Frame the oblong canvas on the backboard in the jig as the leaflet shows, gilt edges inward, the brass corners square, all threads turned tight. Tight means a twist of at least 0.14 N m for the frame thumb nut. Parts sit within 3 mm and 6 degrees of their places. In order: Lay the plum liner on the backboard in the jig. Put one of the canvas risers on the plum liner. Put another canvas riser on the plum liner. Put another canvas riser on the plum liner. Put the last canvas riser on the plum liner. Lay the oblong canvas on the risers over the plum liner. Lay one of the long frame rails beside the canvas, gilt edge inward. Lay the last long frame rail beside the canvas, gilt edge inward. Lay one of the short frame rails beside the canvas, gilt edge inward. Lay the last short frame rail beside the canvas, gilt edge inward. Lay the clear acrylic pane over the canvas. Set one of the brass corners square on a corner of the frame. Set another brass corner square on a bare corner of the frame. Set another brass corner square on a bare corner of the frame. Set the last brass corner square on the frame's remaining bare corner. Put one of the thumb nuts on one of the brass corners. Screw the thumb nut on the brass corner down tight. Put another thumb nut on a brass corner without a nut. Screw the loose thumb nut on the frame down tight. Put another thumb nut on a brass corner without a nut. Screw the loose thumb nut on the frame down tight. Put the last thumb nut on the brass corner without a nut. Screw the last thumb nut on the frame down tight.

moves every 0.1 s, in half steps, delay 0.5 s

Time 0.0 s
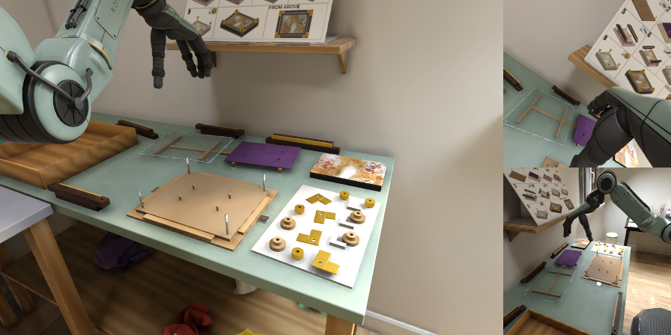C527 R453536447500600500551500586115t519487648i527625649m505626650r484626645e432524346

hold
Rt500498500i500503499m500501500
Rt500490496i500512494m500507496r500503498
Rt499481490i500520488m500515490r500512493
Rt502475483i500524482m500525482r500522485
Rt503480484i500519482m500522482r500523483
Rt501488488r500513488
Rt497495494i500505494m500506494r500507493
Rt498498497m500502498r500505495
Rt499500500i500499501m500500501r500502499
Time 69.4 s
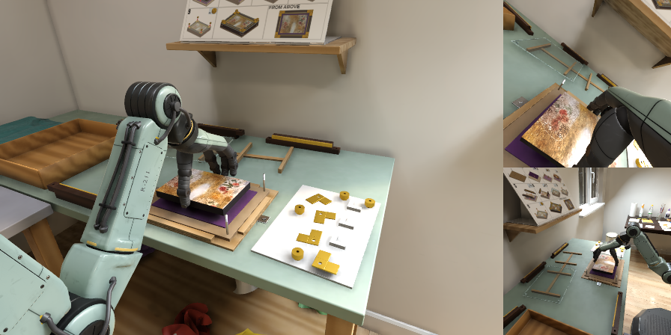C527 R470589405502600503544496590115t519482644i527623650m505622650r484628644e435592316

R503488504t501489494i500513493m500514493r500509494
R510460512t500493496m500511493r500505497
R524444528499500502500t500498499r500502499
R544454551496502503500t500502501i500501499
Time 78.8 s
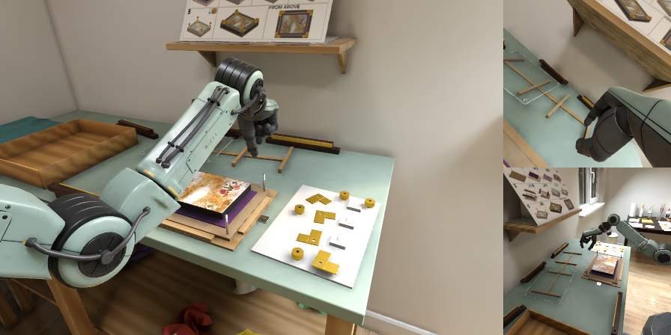C527 R502577434506597523528476593016t520532649i520581650m508552590r486548580e444564329

B548499477
B542499480
B536500484
R498498499 B528500488
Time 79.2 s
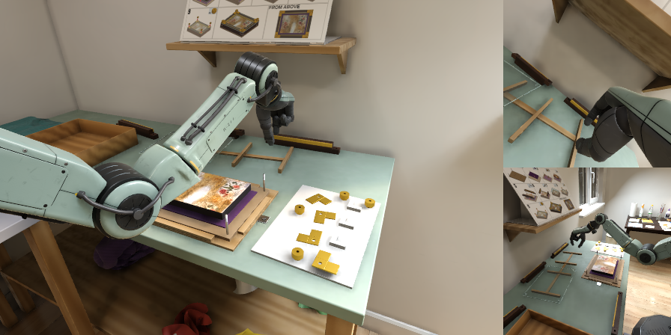C527 R514577451509597522537477590016t520532649i520581650m508552590r486548580e447564352

B519500490
B510500493
hold
hold
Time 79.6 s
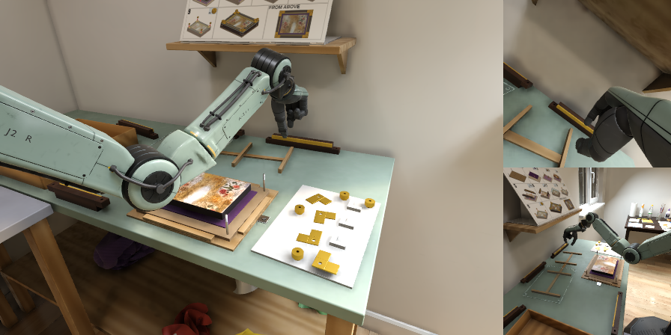C527 R524577463510597521543477587016t520532649i520581650m508552590r486548580e451564370

hold
hold
hold
hold
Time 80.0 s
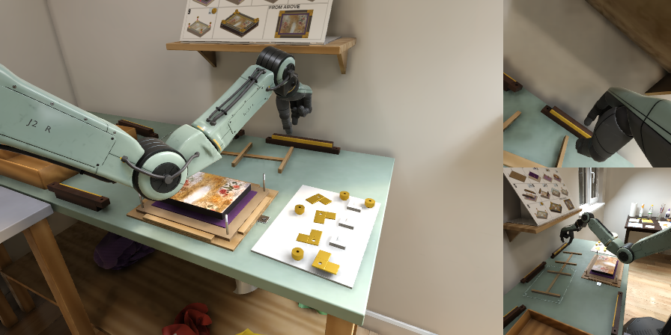C527 R528577468510597521545477586016t520532649i520581650m508552590r486548580e453564377

hold
hold
hold
R515504523
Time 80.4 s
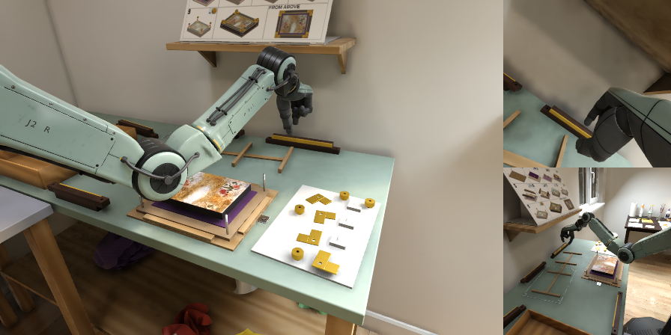C527 R528577468510597521545477586016t520532649i520581650m508552590r486548580e453564377

R529510548
R537520561503498499500
R536528563504498496500
R526532542502500496500
R512532520498500499500
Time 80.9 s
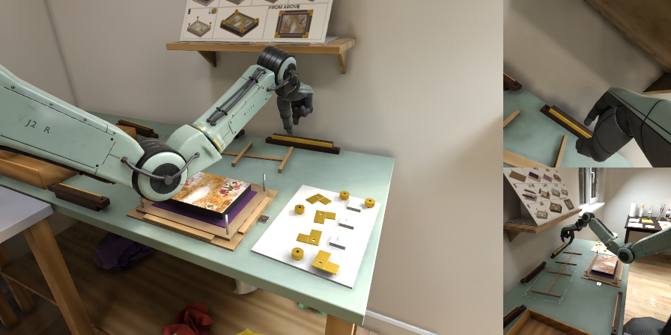C527 R528577468511597521545476586016t520532649i520581650m508552590r486548580e453564377

R504522506
hold
R500502500500500500500
hold
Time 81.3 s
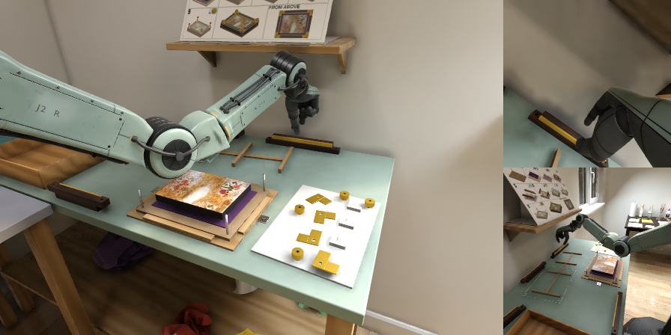C527 R536582481511597522544476587016t520532649i520581650m508552590r486548580e458553385

hold
hold
hold
R499510502495500502500
